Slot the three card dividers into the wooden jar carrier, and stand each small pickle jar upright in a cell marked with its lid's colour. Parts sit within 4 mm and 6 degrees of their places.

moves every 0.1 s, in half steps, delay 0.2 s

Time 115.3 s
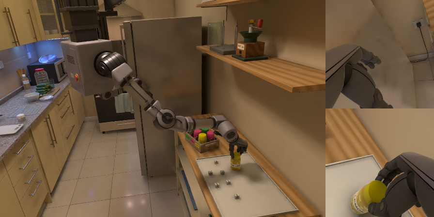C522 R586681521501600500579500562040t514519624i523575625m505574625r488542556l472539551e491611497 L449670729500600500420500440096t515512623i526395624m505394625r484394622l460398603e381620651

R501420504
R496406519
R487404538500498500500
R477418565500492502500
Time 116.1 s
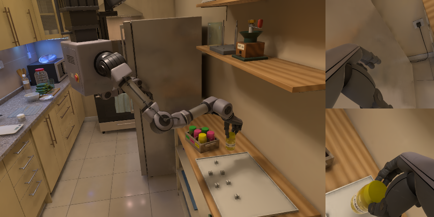C522 R581655536500600500575500566040t514519624i523575625m505574625r488542556l472539551e488611490 L449670729500600500420500440096t515512623i526395624m505394625r484394622l460398603e381620651

R461492602500478500500
R461494604502478501500
R461496604500480502500
R461494604500480500500
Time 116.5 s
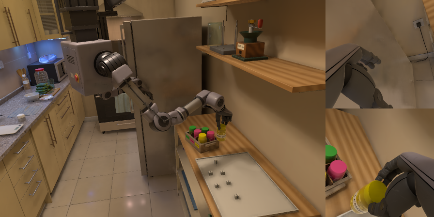C522 R572653557500600499564500577040t514519624i523575625m505574625r488542556l472539551e486617503 L449670729500600500420500440096t515512623i526395624m505394625r484394622l460398603e381620651

R461492604500478500500
R461494602500478500500
R461494602500480500500
R459494604500480500500t507542483i498477494m500478493r500501499l500501500
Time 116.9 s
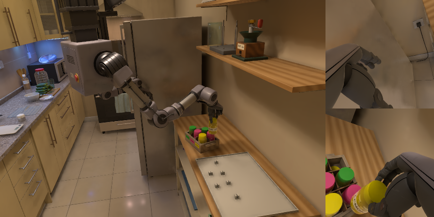C522 R564652578500600500552500586040t514519624i523575625m505574625r488542556l472539551e483620521 L449670729500600500420500440096t515512623i526395624m505394625r484394622l460398603e381620651

R461494602502480500500
R464498597502484500500
R466506590500490500500
R475522568
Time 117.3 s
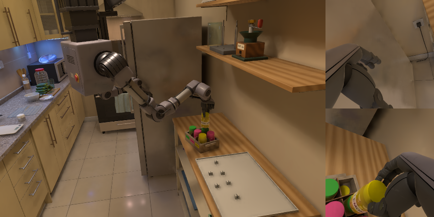C522 R556651600500600500539500592040t516519624i523575625m505574625r488543556l472540551e479618539 L449670729500600500420500440096t515512623i526395624m505394625r484394622l460398603e381620651

R483536547
R491538521
R496530507
R500514500t503542484
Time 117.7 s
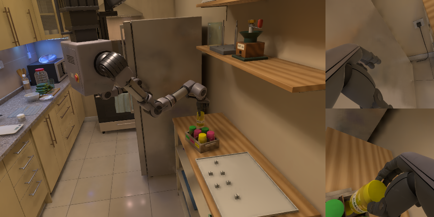C522 R551657612500600500537500593040t516519624i523575625m505574626r488543555l472540551e475616550 L449670729500600500420500440096t515512623i526395624m505394625r484394622l460398603e381620651

R502504500
hold
hold
Rt505540485
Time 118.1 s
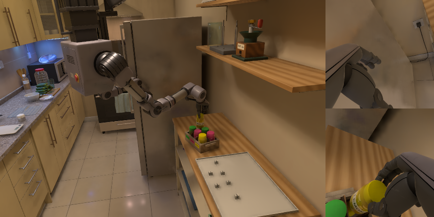C522 R551660613500600500537500593040t515519624i523575625m505574626r488543555l472540551e475616551 L449670729500600500420500440096t515512623i526395624m505394625r484394622l460398603e381620651

hold
hold
R502496500
hold
Rt504539485i498478494m500479492
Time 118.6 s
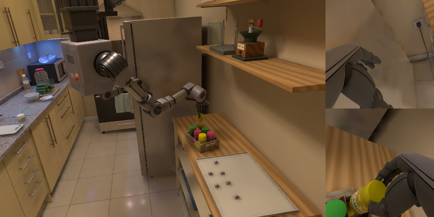C522 R551660613500600500537500593040t515519624i523575625m505574626r488543555l472540551e475616551 L449670729500600500420500440096t515512623i526395624m505394625r484394622l460398603e381620651

R500498502
hold
R500502500
R500508500
R500516500500500498500
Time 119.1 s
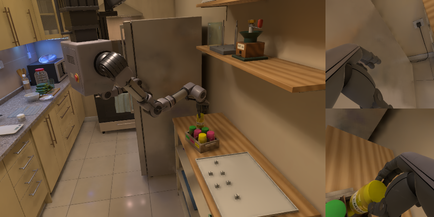C522 R552659613500600500537500593040t515519624i523575625m505574626r488543555l472540551e475616551 L449670729500600500420500440096t515512623i526395624m505394625r484394622l460398603e381620651

R500520500t504540485i498477494
R500526500
R500536500
R500546500
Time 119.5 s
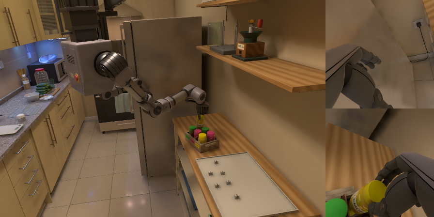C522 R551663613501600500537500593040t515519624i523575625m505574626r488543555l472540551e474616551 L449670729500600500420500440096t515512623i526395624m505394625r484394622l460398603e381620651

R500550500
R502550500
R502544500
R500530500
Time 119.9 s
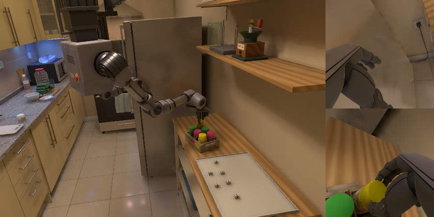C522 R551673613501600500537500593040t515519624i523575625m505574626r488543555l472540551e475616551 L449670729500600500420500440096t515512623i526395624m505394625r484394622l460398603e381620651

R500520500
R500510500
hold
hold
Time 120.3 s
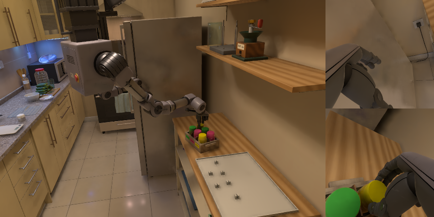C522 R551679613501600500537500593040t515519624i523575625m505574626r488543555l472540551e476616551 L449670729500600500420500440096t515512623i526395624m505394625r484394622l460398603e381620651

hold
R500500502t502521495i499488498m500489497
Rt500499500i500499500m500499500
Ri500501500m500501500
hold
Rt500501500i500502500m500501500
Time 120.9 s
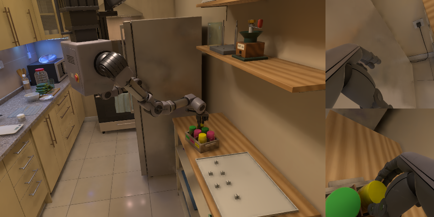C522 R551680613501600500537500593043t514517624i523575625m505575626r488543555l472540551e476616551 L449670729500600500420500440096t515512623i526395624m505394625r484394622l460398603e381620651

Rm500501500
Rt500497500i500505500m500505500r500500501
Rt501493500i501508500m500508500r500498505l500499504
Ri501506500m500506500r500499505l501497505
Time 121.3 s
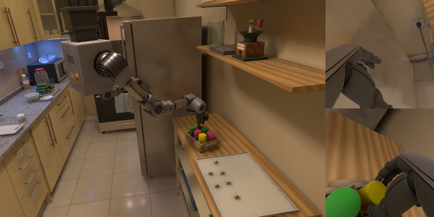C522 R551680613501600500537500593046t514515624i523577625m505576626r488543555l472540551e476616551 L449670729500600500420500440096t515512623i526395624m505394625r484394622l460398603e381620651

Rt501497500m500502500r500499505l501498506
Rt500501500i500499500r500499505l500499504
Ri500498500r500499505l500500503
R500498500r500499504l500500502
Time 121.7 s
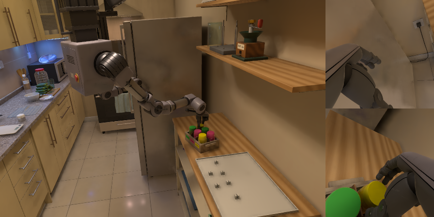C522 R551680613501600500537500593058t515510624i524584625m505583626r488542561l473538556e476616551 L449670729500600500420500440096t515512623i526395624m505394625r484394622l460398603e381620651

hold
Rl500500501
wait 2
R500484500t500497500i500503500m500504500
R498464499t500493500i501507500m500507500
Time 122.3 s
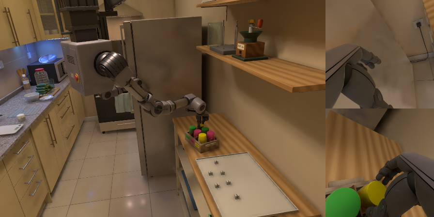C522 R551679613501600500537500593056t515511624i524582625m505582626r489540566l473538559e476616551 L449670729500600500420500440096t515512623i526395624m505394625r484394622l460398603e381620651

R490448492t500491500i501509500m500509500
R479440482
R467442473
R460446471
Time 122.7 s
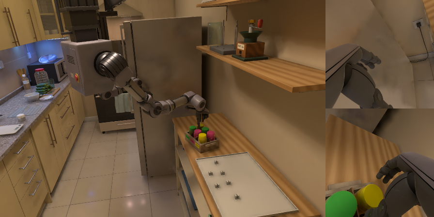C522 R551673612501600500537500593067t515506625i524588626m505588626r489540566l473538559e474617550 L449670729500600500420500440096t515512623i526395624m505394625r484394622l460398603e381620651

R460456473
R467466475
R477476481
R485484487
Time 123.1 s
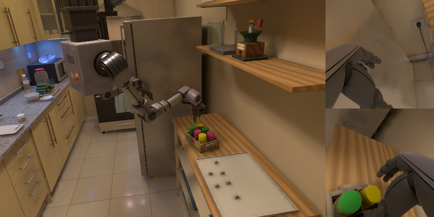C522 R543662607502600500537499593074t515502624i525591625m505591626r489540566l473538559e466623545 L449670729500600500420500440096t515512623i526395624m505394625r484394622l460398603e381620651

R492492494
hold
R500500500
hold
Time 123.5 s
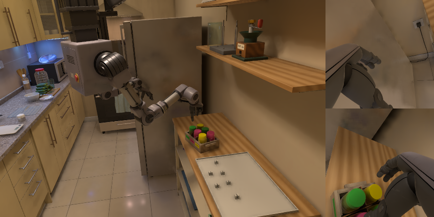C522 R540658604501600500537500593074t515502624i525591625m505591626r489540566l473538559e463625543 L449670729500600500420500440096t515512623i526395624m505394625r484394622l460398603e381620651

hold
hold
hold
hold
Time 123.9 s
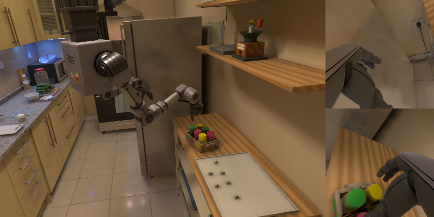C522 R540658604501600500537500593074t515502624i525591625m505591626r489540566l473538559e463625543 L449670729500600500420500440096t515512623i526395624m505394625r484394622l460398603e381620651

hold
hold
hold
hold
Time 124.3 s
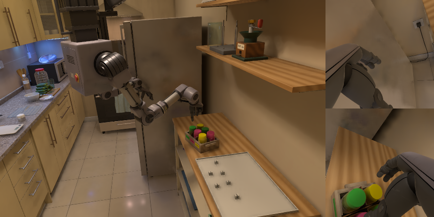C522 R540658604501600500537500593074t515502624i525591625m505591626r489540566l473538559e463625543 L449670729500600500420500440096t515512623i526395624m505394625r484394622l460398603e381620651

done
